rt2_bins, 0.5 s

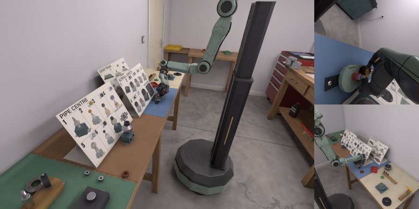R 475 117 50, 35 39 -85, -72 70 3, 22, tips 22 27 129, 23 83 131, 8 54 77, -14 51 68. Base. Camera 95 1312 654, 28 -83 -49, -94 -33 3

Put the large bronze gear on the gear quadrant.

0 128 128 128 128 128 128 169 124 122 137 125 136 137 128 127 135 128 127 134 128 128 128
